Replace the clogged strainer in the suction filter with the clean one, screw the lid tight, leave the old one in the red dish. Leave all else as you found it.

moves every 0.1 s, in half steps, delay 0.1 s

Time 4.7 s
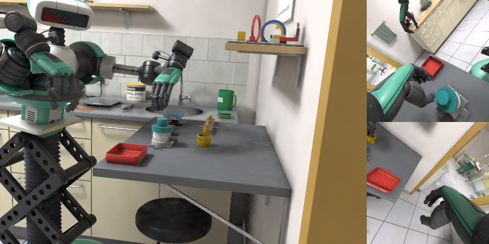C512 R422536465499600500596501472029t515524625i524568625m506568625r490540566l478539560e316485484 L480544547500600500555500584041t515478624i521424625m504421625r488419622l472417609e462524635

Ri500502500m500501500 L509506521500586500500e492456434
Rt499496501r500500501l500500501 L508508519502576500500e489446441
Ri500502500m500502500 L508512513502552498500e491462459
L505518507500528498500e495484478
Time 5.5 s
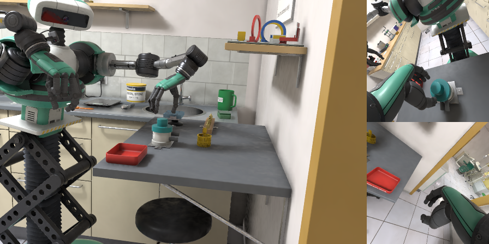C512 R422535465499600500596501472028t515526624i524568625m506568625r490540566l479539560e316485484 L482549552500600500596500526052t515487625i521420625m504420625r488419622l472417609e460515620

hold
hold
L497510506t500497500i500502500m500502500r500503500l500502500
L493520511t500494499i500503500m500501500
L495530511t500498500i500502500m500502500r500502500l500501500
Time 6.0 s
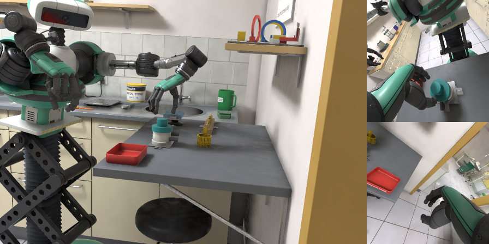C512 R422536464499600500596501472028t515526624i524568625m506568625r490540566l479539560e316485484 L482550552500600500596500526051t515486625i521420625m504420625r488419622l472418609e460515621

L496532504t500494499i500503500r500501500l500501500
L498532502t500501500i501500500
L498528500t500499500i500503500m500502500r500503500l500502500
L500518500t500495500i500507500m500508500r500508500l500507500
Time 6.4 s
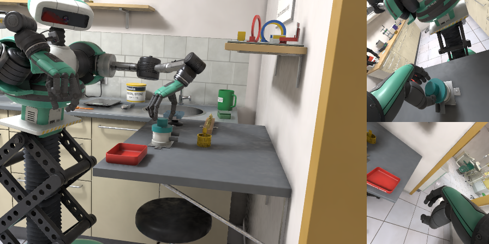C512 R422536465499600500596501472028t515526624i524568625m506568625r490540566l479539560e316485484 L481556553500600500596500527044t515481624i521423625m504422625r488421622l472419609e461519624

L500510500t500489500i500512500m500512500r500512500l500511500
Li500510500m500512500r500511500l500511500
Lt501492499i500504499m500500499r500503500l500504500
Lt502476492i499511496m500502497
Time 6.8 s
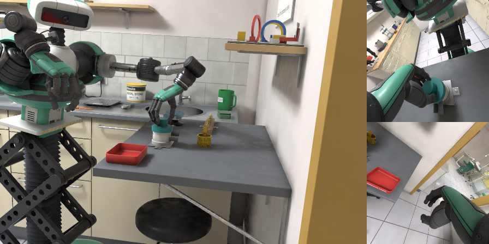C512 R422536465499600500596501472028t515526624i524568625m506568625r490540566l479539560e316485484 L481558553500600500596500527034t515478625i522429626m504430626r488432622l472429609e461520624

Lt504461484i499519493m500506496l500498500
Li499521493m500508497
L498500498500486500500t504462484i499525492m501513497r500502500l500502500
L496500498500460500500r500503500l500503500
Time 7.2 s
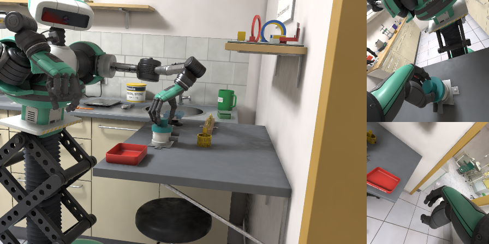C512 R422536465499600500596501472028t515526624i524568625m506568625r490540566l479539560e316485484 L482559553500600500596500527032t515474624i521428625m504428624r488432622l472429609e461520624

L496500498500428500500e510510581
L498500498500400500500t506463484i498524493m500513496
L500500496498384500500
L503498494498378500500t513463484i497522493m499515495e491494614
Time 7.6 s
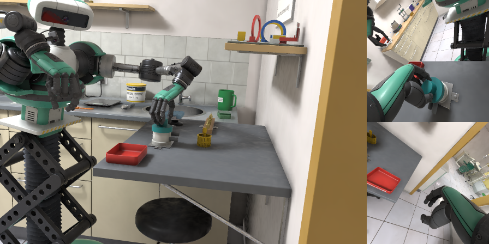C512 R422535465499600500596501472028t515526624i524568625m506568625r490540566l479539560e316485484 L481559554500600501577499564030t508474623i523431625m505427625r488434622l472432609e463522637

L504498496498380500500
L504500496498386500500
L502500498498392500500i499524492m501512496
L502500498500394500500
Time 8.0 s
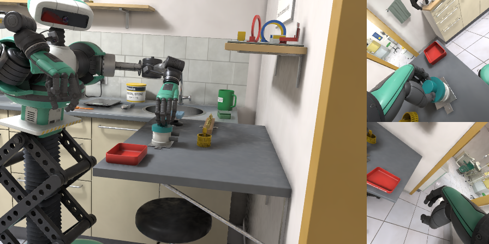C512 R422536465499600500596501472028t515526624i524568625m506568625r490540566l479539560e316485484 L481559553500600501507499600031t517475624i521429625m503429625r488435622l472432609e461519656

L502500498500394500500e500480498
L502500498500390500500
L502500498500384500500
L504500498502378500500
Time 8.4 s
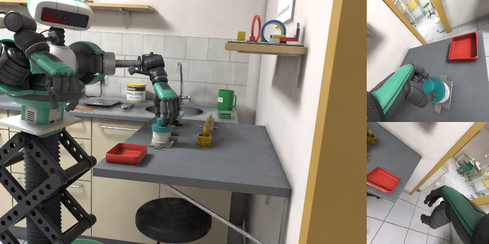C512 R422535464499600500596501472028t515526624i524568625m506568625r490540566l479539560e316485484 L481558553500600500438500579031t517475624i522429626m504429625r488435622l472432609e461515657

L504500498502378500500e511476406
L506500499502378500500e505474393
L506500501502378500500t503462483e497470390
L506500501502376500500e485450387
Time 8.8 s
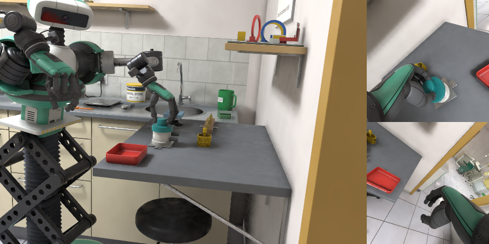C512 R422535464499600500596500472028t515526624i524568625m506568625r490540566l479539560e316484484 L481558552500600499400500508031t517475624i522429625m504429625r488435622l472432609e463510641

L506500503502378500500e473436392
L507500505502384500500e464434400
L507498505502394502500t503469489i498519495m500509498e463450412
L505498505500418502500t501487497i499507498m500503499
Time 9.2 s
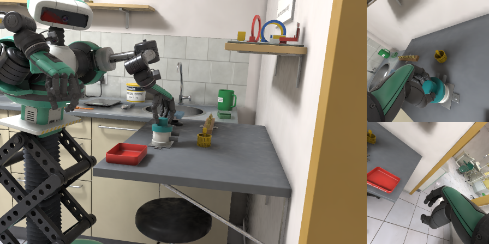C512 R422536464499600500596501472028t515526624i524568625m506568625r490540566l479539560e316484484 L481558552500600499426500433031t516475624i522430625m504429625r488435622l472432609e458500620

L505498505500442500500t501500500i500499500m500499500e492520465
L503500506500470502500t501501500i501499500r500498500l500498500
L502500504500492502500t501500500i501497500m500498500r500497500l500497500
L500500502500516502500t501500499i500496500m500497500r500496500l500496500
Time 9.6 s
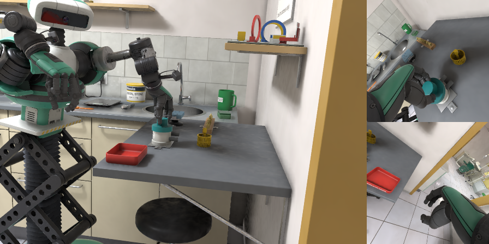C512 R422536464499600500596501472028t515526624i524568625m506568625r490540566l479539560e316485484 L482558552501600500460500408035t515479624i522429625m504428625r488434622l472432609e455500611

L500498500500536502500t501503499i500494500m500494500r500494500l500494500e500470518
L498500500500562502500t500504499i499496500r500492500l500492500e500458538
L498498502500586500500t499503500i499499500m500498500
L496500502500604500500t499501500m500501500e512468581
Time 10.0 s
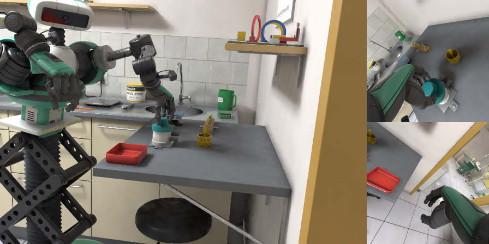C512 R422536464499600500596501472028t515526624i524568625m506568625r490540566l479539560e316485484 L482558552500600500441500419044t516483624i522424625m504423625r488428622l472425610e455495614

L498498500500614500500t499499501
L498500500500620502500e510484604
L496500500498620502500
L496498500498620500500t500499500e503506610
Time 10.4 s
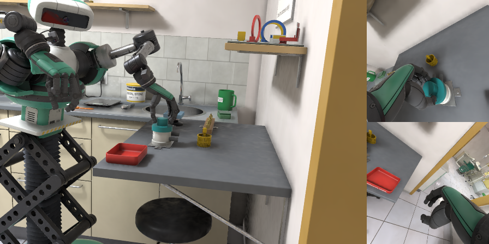C512 R422536465499600500596501472028t515526624i524568625m506568625r490540566l479539560e316485484 L482558552500600501402500483044t515483624i521424625m504424625r488424622l472422609e457491632

L496500500498620500500
L500498500498614500500
L502500502498608500500e498536571
L502500502498602500500
